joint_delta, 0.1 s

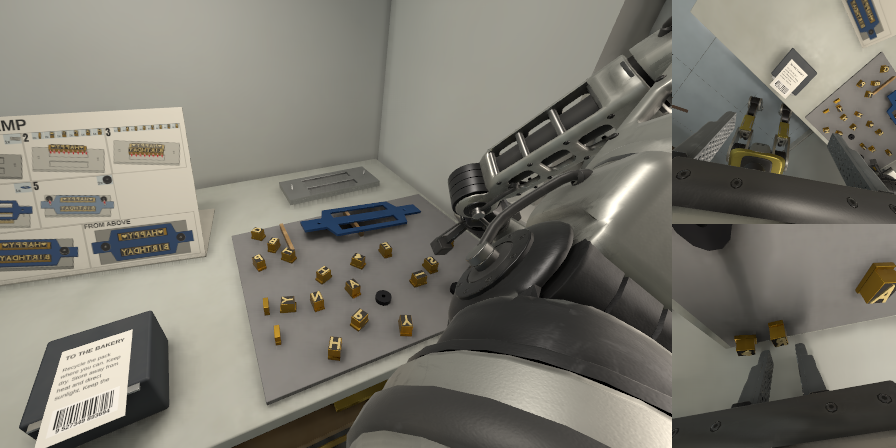R joints 28 130 -78 128 -120 65 144, 83 -605 913, -31 -57 -76, 87 -49 0, 28. L joints 150 -12 -130 44 -16 107 -135, 401 -41 1276, 0 0 -100, 0 -100 0, 110. Torso joints 388. Base. Head -55 35. Camera 91 -72 1278, 47 -67 -58, -82 -58 0

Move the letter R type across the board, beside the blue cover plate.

R497480489490491498512500 B500500500
